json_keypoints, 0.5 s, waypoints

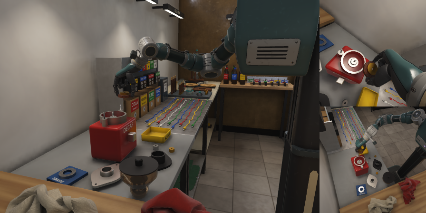R 559 -196 979, 1 0 -100, 100 0 1, 35, tips 14 13 124, 14 81 125, 6 44 63, -10 42 56, -22 42 51. Base. Camera 101 677 1167, 31 -92 -25, -95 -32 -1
{"arm": {"points": [557.6, -196.3, 1099.0, 531.6, -196.0, 978.6, 586.5, -195.9, 979.3], "thumb": [14.4, 12.7, 124.2], "index": [14.4, 80.9, 125.2], "middle": [6.2, 44.4, 63.3], "ring": [-10.3, 42.1, 56.4], "little": [-21.8, 41.6, 51.2]}, "base": [0.0, 0.0, 0.000]}

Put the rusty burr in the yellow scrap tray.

{"arm": {"points": [490.9, -322.4, 1012.1, 472.1, -321.6, 891.9, 511.8, -321.9, 892.3], "thumb": [14.9, 22.2, 123.4], "index": [15.2, 72.2, 124.5], "ring": [-10.5, 42.3, 56.2], "little": [-21.1, 40.7, 51.9]}, "base": [0.1, 0.0, 0.000]}
